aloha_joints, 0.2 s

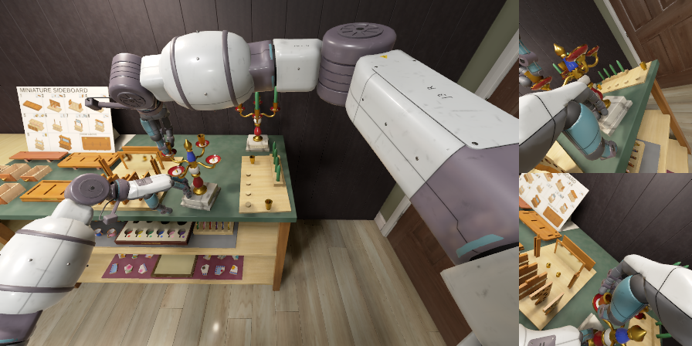R joints 130 22 -100 90 64 -79 84, 846 22 227, -1 -1 -100, 98 -21 0, 21, tips 20 37 153, 34 78 155, 9 79 153. L joints 65 28 -31 94 79 -65 -42, 770 41 42, 13 -34 -93, -30 88 -36, 61, tips 22 -17 153, 30 -99 155, 6 -99 154. Torso joints 420. Base. Head -24 40. Camera 217 -35 563, 71 -32 -63, -41 -91 0
[1.135, 0.494, -0.540, 1.637, 1.384, -1.135, -0.730, 0.51, 0.022, -0.017, 0.153, 0.030, -0.099, 0.155, 0.006, -0.099, 0.154, 2.275, 0.388, -1.753, 1.574, 1.117, -1.384, 1.466, 0.17, 0.020, 0.037, 0.153, 0.034, 0.078, 0.155, 0.009, 0.079, 0.153, 0.420, 0.000, 0.000, 0.000, -0.422, 0.690]

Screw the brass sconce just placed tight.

[1.152, 0.491, -0.561, 1.619, 1.366, -1.159, -0.712, 0.48, 0.022, -0.017, 0.153, 0.030, -0.099, 0.155, 0.006, -0.090, 0.155, 2.264, 0.479, -1.729, 1.594, 1.198, -1.117, 1.037, 0.17, 0.020, 0.037, 0.153, 0.034, 0.078, 0.155, 0.009, 0.079, 0.154, 0.415, 0.000, 0.000, 0.000, -0.422, 0.690]
